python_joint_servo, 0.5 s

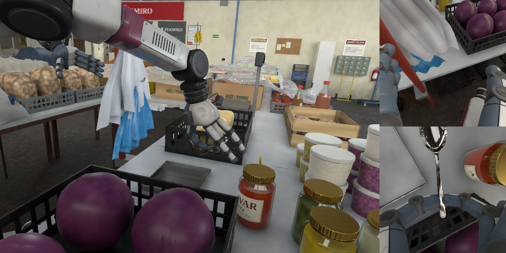R joints 109 39 49 68 105 56 -90, 686 -385 171, 28 -7 -96, 38 -91 18, 1, tips 0 -13 128, 23 91 138, 0 7 131, -23 91 139. L joints 139 58 43 144 50 11 -42, 407 58 338, 39 -80 -46, -92 -39 -11, 126, tips 0 76 145, 23 -74 147, 0 -74 147, -23 -74 147. Torso joints 284. Camera 348 -906 421, 45 85 -29, 89 -45 6
right.servo_j([1.910, 0.681, 0.852, 1.180, 1.836, 0.982, -1.577])
right.gripper.move(0.001)
right.move_thumb(0.000, -0.013, 0.128)
right.move_index(0.023, 0.091, 0.138)
right.move_middle(0.000, 0.007, 0.131)
right.move_ring(-0.023, 0.091, 0.139)
left.servo_j([2.420, 1.017, 0.750, 2.510, 0.875, 0.194, -0.734])
left.gripper.move(0.126)
left.move_thumb(0.000, 0.076, 0.145)
left.move_index(0.023, -0.074, 0.147)
left.move_middle(0.000, -0.074, 0.147)
left.move_ring(-0.023, -0.074, 0.147)
torso.move(0.284)

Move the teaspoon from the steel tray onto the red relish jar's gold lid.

right.servo_j([1.805, 0.673, 0.893, 0.832, 1.910, 1.010, -1.685])
right.gripper.move(0.000)
right.move_thumb(0.000, -0.011, 0.127)
right.move_index(0.023, 0.090, 0.138)
right.move_middle(0.000, 0.004, 0.130)
right.move_ring(-0.023, 0.095, 0.136)
left.servo_j([2.422, 1.017, 0.749, 2.510, 0.875, 0.193, -0.734])
